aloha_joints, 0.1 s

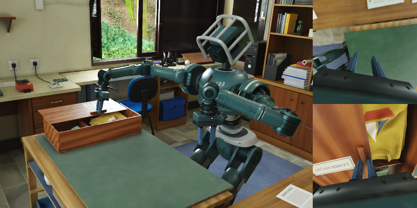R joints 98 69 -99 78 91 -78 9, 520 -483 138, 19 -1 -98, 0 100 -1, 14. L joints 92 61 -72 113 -81 108 124, 402 277 228, 0 0 -100, 94 -33 0, 38. Torso joints 345. Base. Camera 1230 1089 764, -55 -77 -32, -82 57 3
[1.603, 1.073, -1.256, 1.968, -1.417, 1.880, 2.156, 0.35, 1.708, 1.198, -1.722, 1.366, 1.584, -1.369, 0.164, 0.12, 0.345, 0.000, 0.000, 0.000]

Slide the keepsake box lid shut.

[1.603, 1.073, -1.257, 1.967, -1.417, 1.879, 2.154, 0.35, 1.703, 1.181, -1.714, 1.419, 1.571, -1.374, 0.235, 0.07, 0.345, 0.000, 0.000, 0.000]
